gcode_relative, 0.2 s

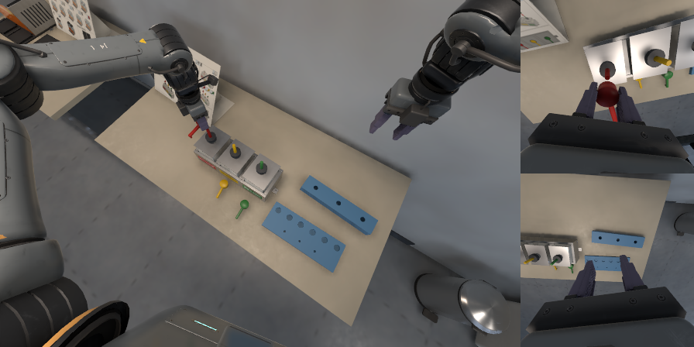R 570 -180 459, 1 0 -100, -2 -100 0, 46. L 551 356 272, 0 0 -100, -64 -77 0, 36. Base. Head 19 69. Camera 213 18 866, 34 12 -93, 32 -95 0

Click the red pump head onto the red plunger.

T2 G91 G1 X3.8 Y-1.8 Z-8.1 A0.0 B0.0 C0.0 S26.3
